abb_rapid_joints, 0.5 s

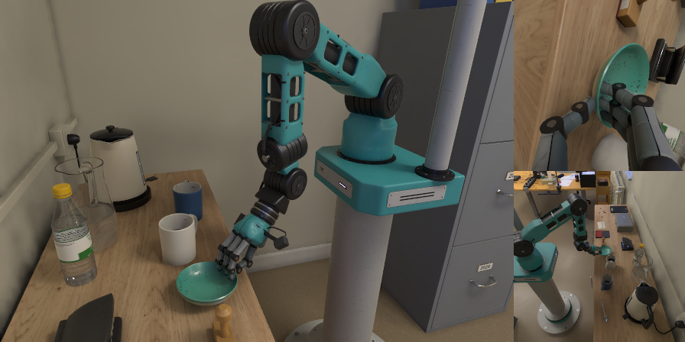R joints -26 62 129 1 -56 2, 469 216 33, 64 30 -71, 64 30 71, 0, tips 0 -10 120, 19 6 122, 0 2 122, -19 5 122. Camera 586 786 489, -27 -89 -37, -96 29 1
MoveAbsJ [-26.2,61.7,129.4,1.1,-56.1,1.7], vmax, fine, tool0;
g_MoveTo 0.0;
Set_thumb [0.0,-10.2,120.3];
Set_index [19.3,5.7,122.1];
Set_middle [0.0,2.3,121.6];
Set_ring [-19.3,5.4,122.4];

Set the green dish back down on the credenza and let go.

MoveAbsJ [-26.1,63.2,128.7,0.8,-56.9,1.5], vmax, fine, tool0;
Set_thumb [0.0,15.2,104.5];
Set_index [19.3,-10.3,114.1];
Set_middle [0.0,-8.2,116.0];
Set_ring [-19.3,-10.2,114.3];
